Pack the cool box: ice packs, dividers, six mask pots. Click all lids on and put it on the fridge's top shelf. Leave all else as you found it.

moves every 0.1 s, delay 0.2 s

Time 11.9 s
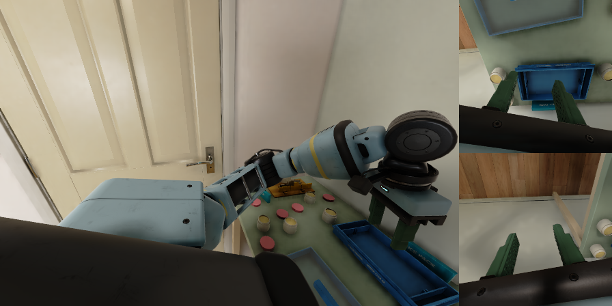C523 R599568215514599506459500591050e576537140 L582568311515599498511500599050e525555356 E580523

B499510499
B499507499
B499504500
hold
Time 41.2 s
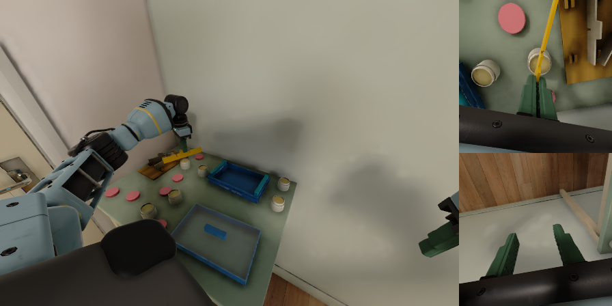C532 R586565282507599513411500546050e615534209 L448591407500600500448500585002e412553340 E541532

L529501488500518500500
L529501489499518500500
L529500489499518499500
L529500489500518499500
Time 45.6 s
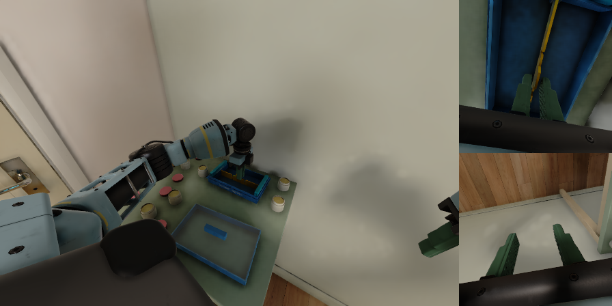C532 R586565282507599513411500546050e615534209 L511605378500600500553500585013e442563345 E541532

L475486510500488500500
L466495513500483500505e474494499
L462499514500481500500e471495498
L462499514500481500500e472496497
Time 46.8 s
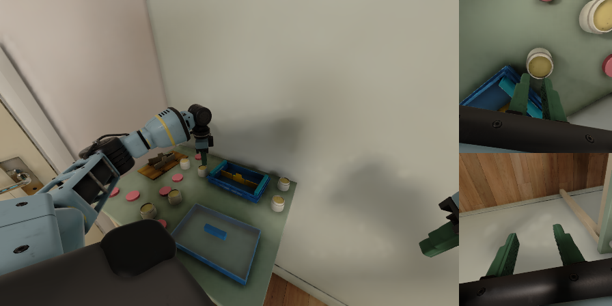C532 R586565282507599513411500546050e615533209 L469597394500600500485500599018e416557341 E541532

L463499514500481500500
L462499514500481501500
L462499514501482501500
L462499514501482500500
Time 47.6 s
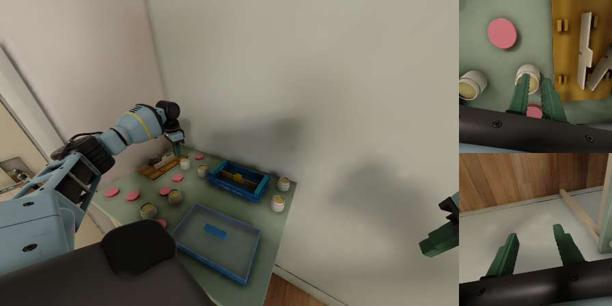C532 R586565282507599513411500546050e615533209 L436597406500600499433501575018e405554337 E541532

L467500512501484500500e501499501
L473500510501486501500
L484499506500492501500
L495500502500498500500
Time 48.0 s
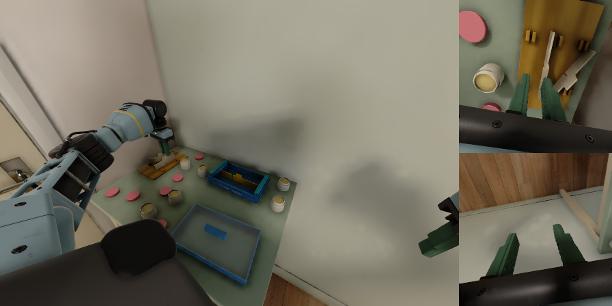C532 R586565282507599513411500546050e615534209 L421597412500600500416500555018e404552337 E541532

hold
hold
L501509500
L501519500
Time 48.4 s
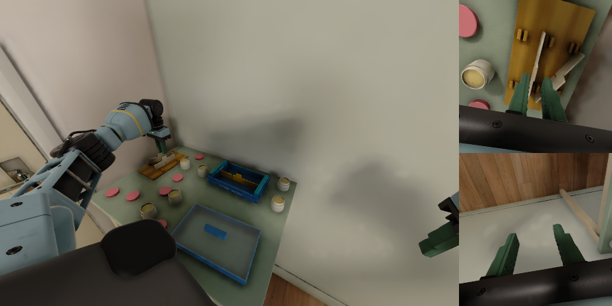C532 R586565282507599513411500546050e615534209 L418597413500600500414500551018e405552337 E541532

L500522500
L500518500
L500510500
hold
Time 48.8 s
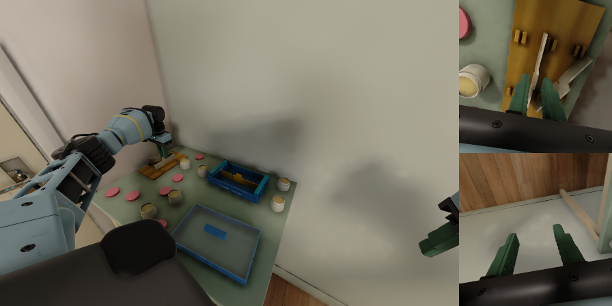C532 R586565282507599513411500546050e615534209 L418604413500600500414500551018e405554337 E541532

hold
L501500500500500500482
hold
L500500500
hold
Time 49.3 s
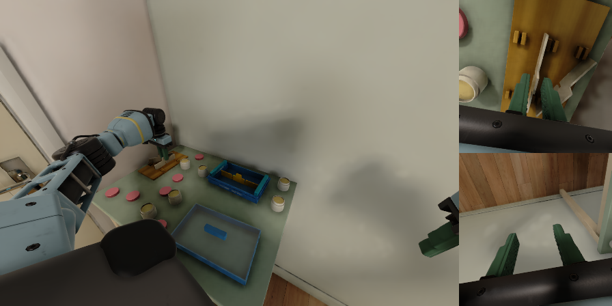C532 R586565282507599513411500546050e615534209 L418606413500600500414500551016e405555337 E541532

L500498500
L500486500
L502473499
L512467495
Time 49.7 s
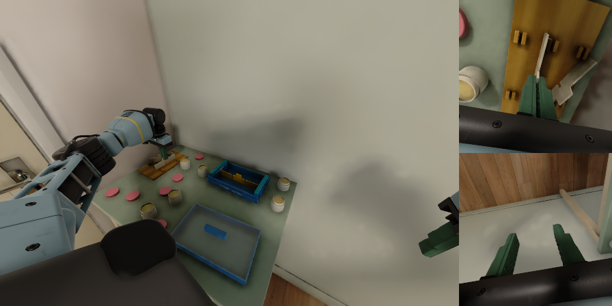C532 R586565282507599513411500546050e615534209 L419605413500600500414500551002e405555337 E541532

L524469490
L536481486
L544495483
L548501482500501500500e503502502
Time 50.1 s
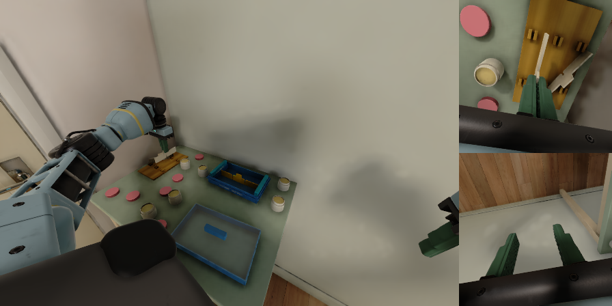C532 R586565282507599513411500546050e615534209 L424593410500600500414500551002e405552337 E541532

L549501482e507501504
L548501482
L548501482
L548501482
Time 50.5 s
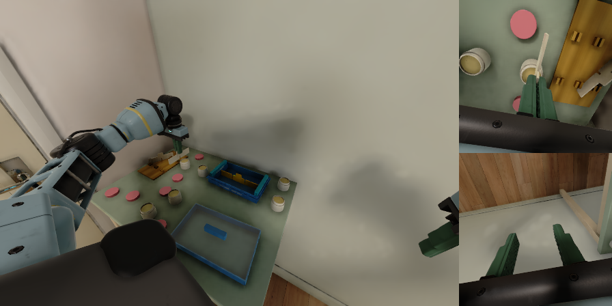C532 R586565282507599513411500546050e615533209 L444591403499600501415499552002e406553337 E541532

L548501482
L548501482
L548501482499501499500
L548501482
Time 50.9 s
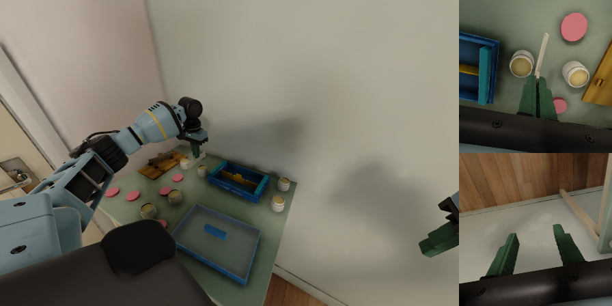C532 R586565282507599513411500546050e615533209 L465592395499600500415499552002e413555340 E541532

L548501482e529503507
L547501482e530501506
L547501482
L548501482e532499504
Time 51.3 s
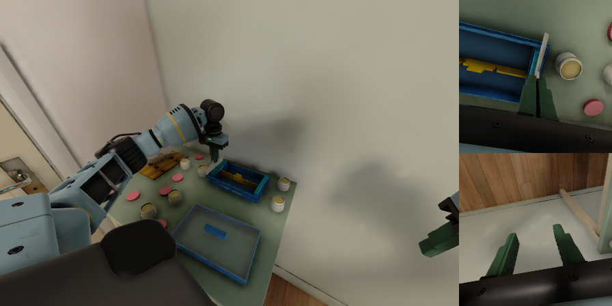C532 R586565282507599513411500546050e615533209 L486592387500600500415500553002e425558344 E541532

L547501482e533495504
L541500485e531496502
L533500487500501499500
L519500493
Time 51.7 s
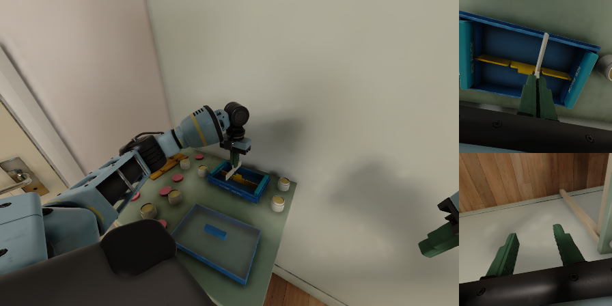C532 R586565282507599513411500546050e615534209 L507592379499600500415500553002e440557346 E541532

L506501498
hold
hold
L499506502
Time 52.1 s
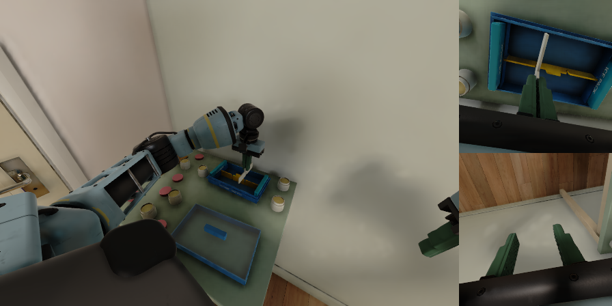C532 R586565282507599513411500546050e615534209 L516592375500600500415500553002e447557346 E541532

L499513503500499501500
L499515502
L500514501500500500500
L500514500
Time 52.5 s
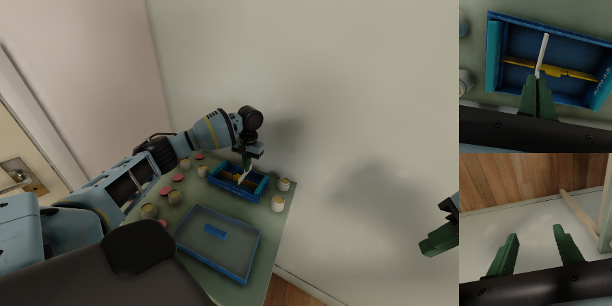C532 R586565282507599513411500546050e615534209 L516595376500600500415500553002e447558345 E541532

L499513500
L500514500
L500513500
L500507500
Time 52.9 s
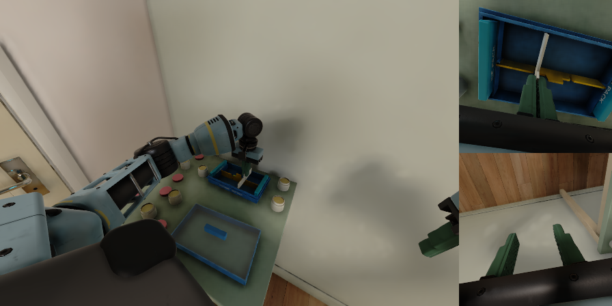C532 R586565282507599513411500546050e615534209 L516601376500600500415500553002e446561345 E541532

L500502500
hold
hold
L500504500
L500507500
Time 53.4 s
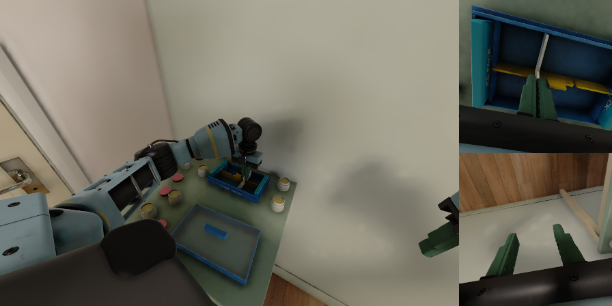C532 R586565282507599513411500546050e615534209 L516605376500600500415500553002e446563345 E541532

L500506500
L500502500500500500510
L500503500500500500509
hold
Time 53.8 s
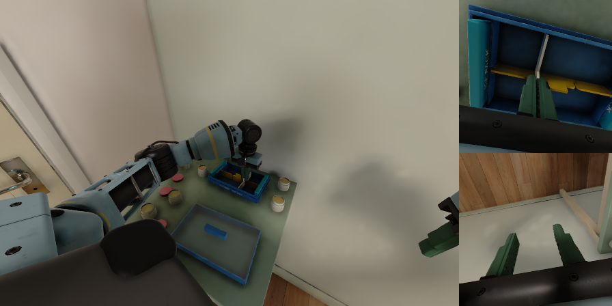C532 R586565282507599513411500546050e615534209 L516606376500600500415500553002e446563345 E541532

L500501500
L500500500
L500494500
L499487501
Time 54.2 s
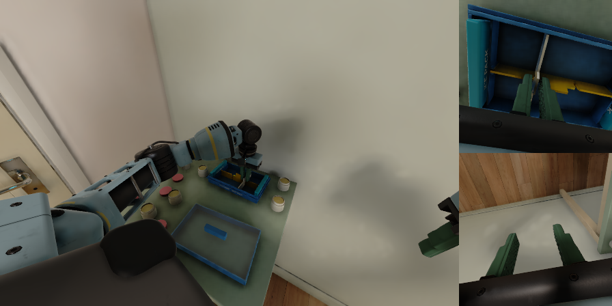C532 R586565282507599513411500546050e615534209 L516607376500600500415500553012e446564345 E541532

L493481503501501500500
L484480506501502499500
L470486513502503498500e472491501
L458494519503505498507e461493499
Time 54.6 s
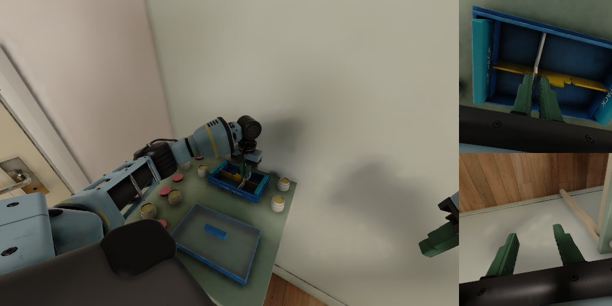C532 R586565282507599513411500546050e615534209 L515602377500600500415500553011e445562345 E541532

L452499520503506498500e459495497
L452500520503506498500
L453498520503505498500
L453499520503505498500
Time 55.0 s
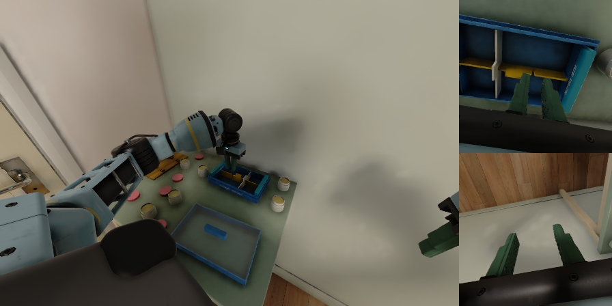C532 R586565282507599513411500546050e615534209 L498598384503600504419500559018e430559344 E541532

L453499521503506498500
L452499521503506498500
L452499520503505497500
L453499520503505497500
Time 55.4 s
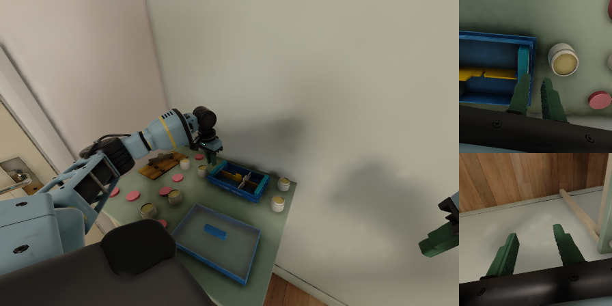C532 R586565282507599513411500546050e615534209 L477598393507599508425500566018e414557340 E541532

L453498520503506498500
L453499520503506498500
L453499520503505497500
L453499520502505497500
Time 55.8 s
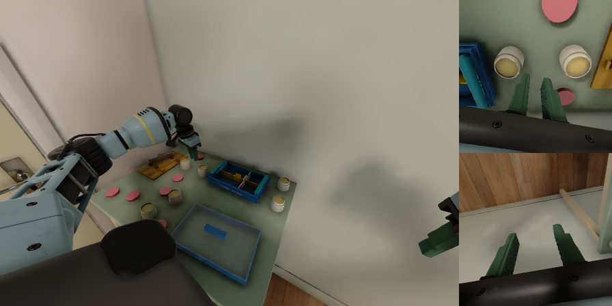C532 R586565282507599513411500546050e615534209 L456597402512599512430500572018e402554335 E541532

L453498520502506498500
L453499520503506498500
L453499520503505497500
L453498520503505497500e505496505
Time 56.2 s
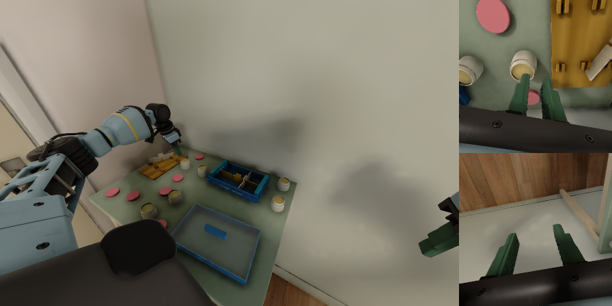C532 R586565282507599513411500546050e615534209 L436597411517598514437500577018e397552332 E541532

L459499518502505498500
L467499515502504498500
L482501508
hold
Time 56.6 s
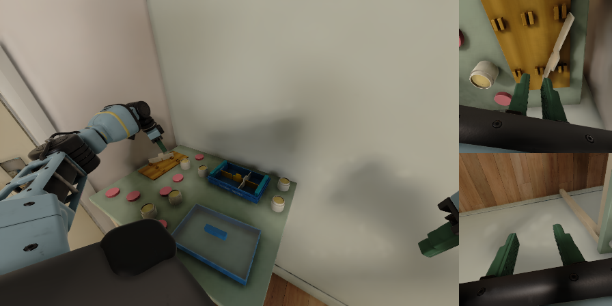C532 R587565282507599513411500546050e615534209 L416597419523596516443500582018e399551334 E541532

L500500500
hold
L500502500
L500510500500501500500
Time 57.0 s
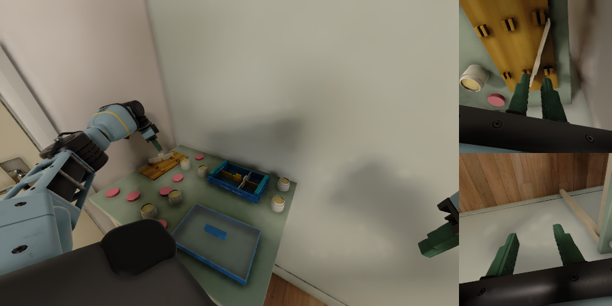C532 R587565282507599513411500546050e615534209 L411597421525596516445500583018e402551335 E541532

L500519500500502500500
L501522500
L501518501
L500510500
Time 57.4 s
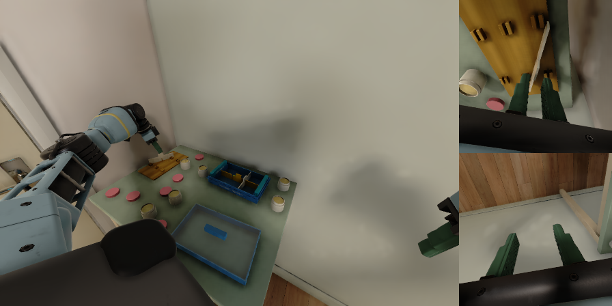C532 R587565282507599513411500546050e615534209 L411601421525596516446500584018e402553335 E541532

hold
hold
L500500500500500500482
hold
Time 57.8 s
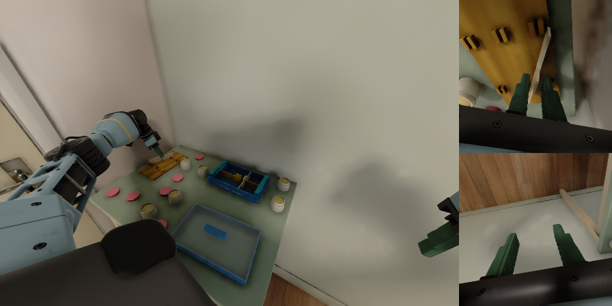C532 R586565282507599513411500546050e615534209 L411606421525596516446500584018e402555335 E541532

hold
hold
L500497500
L500485500
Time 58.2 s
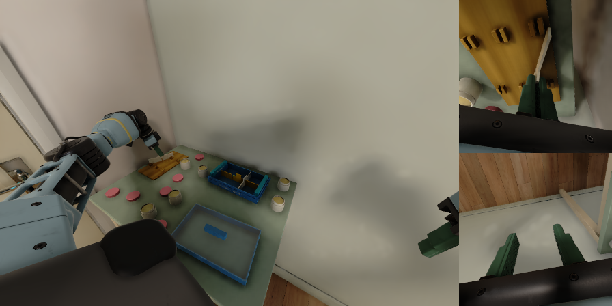C532 R586565282507599513411500546050e615534209 L411606421525596516446500584002e402554335 E541532

L502471499
L514467494500498500500
L528470489500496500500
L540483485500495500500
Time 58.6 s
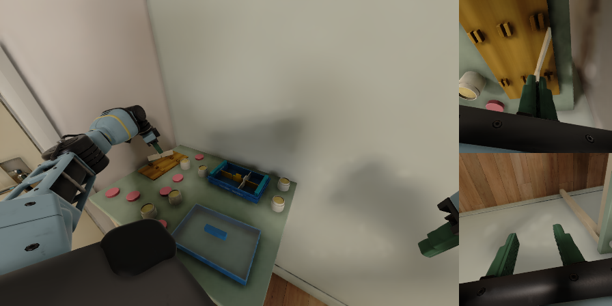C532 R587565282507599513411500546050e615534209 L412600421525596516446500584002e402552335 E541532

L547495481500494500500
L551501480500493500500
L551501480500493499500
L551502480499494499500
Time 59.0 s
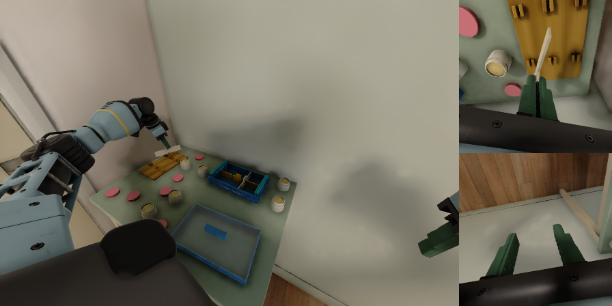C532 R587565282507599513411500546050e615534209 L427592415522596518440499580002e395550331 E541532

L550501480499494499500e506502504
L550501480500493499500e509500507
L550501480500493499500e512503508
L550501479500493500500
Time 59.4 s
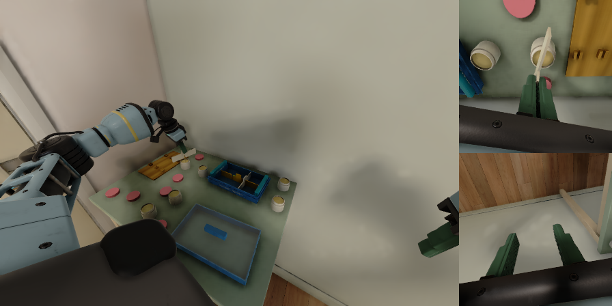C532 R586565282507599513411500546050e615534209 L449592406521596520432500573002e395551331 E541532

L550501480500493500500
L550501481500493499500
L550501480499494499500
L550501480500494500500
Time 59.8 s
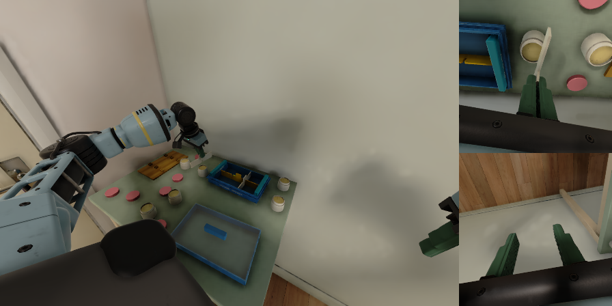C532 R586564282507599513411500546050e615533209 L471592397518596523424499565002e402553335 E541532

L548501481500493500500
L543501482500494500500
L535501486500495500500
L520501492
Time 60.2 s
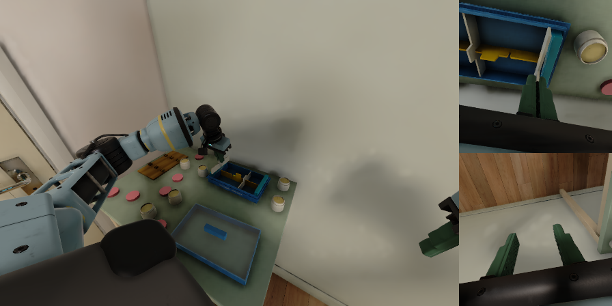C532 R586565282507599513411500546050e615533209 L493592388516596524418500557002e416557341 E541532

hold
L500500500
hold
L500501500
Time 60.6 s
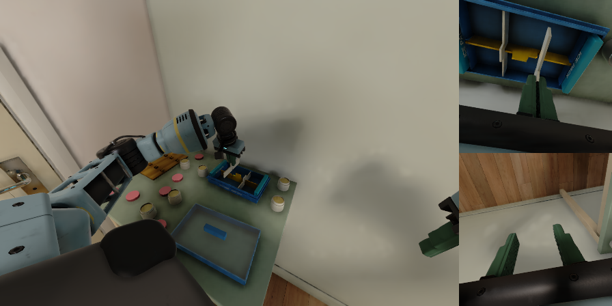C532 R586565282507599513411500546050e615533209 L503592384515596525415499553002e424559343 E541532

L501507502
L501512504500499500500e501500500
L501514504
L500513502
